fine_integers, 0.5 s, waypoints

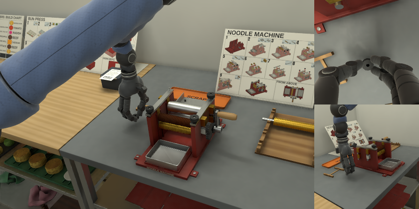R 600 -583 48, 1 0 -100, -63 78 0, 17, tips 0 -20 175, 15 18 177, -15 21 177. Base. Camera -506 -666 760, 85 -1 -52, -7 -99 -11
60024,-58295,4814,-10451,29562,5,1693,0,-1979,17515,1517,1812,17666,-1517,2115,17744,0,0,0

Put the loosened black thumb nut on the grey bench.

60070,-58247,2409,-9284,29954,21,415,0,-2087,17520,1517,1916,17667,-1517,2219,17747,-3,-3,0
